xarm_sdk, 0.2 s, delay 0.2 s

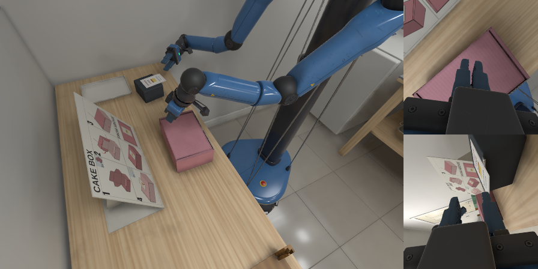R 438 -498 117, 85 50 -15, -17 0 -99, 35. L 621 -93 173, 20 -37 -91, -88 -48 0, 8. Base. Camera 848 413 745, -38 -51 -77, -83 56 4
right.set_servo_cartesian([438.3, -498.0, 116.5, -98.7, 4.7, -60.1])
right.set_gripper_position(313)
left.set_servo_cartesian([621.0, -92.9, 173.0, 179.8, -25.1, -61.2])
left.set_gripper_position(74)
base.move(0.0, 0.0, 0.0)

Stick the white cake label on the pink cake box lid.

right.set_servo_cartesian([456.3, -485.3, 86.9, -98.7, 4.8, -59.6])
left.set_servo_cartesian([621.3, -93.0, 172.8, 179.8, -25.1, -61.2])
left.set_gripper_position(82)
base.move(0.1, -0.1, 0.0)
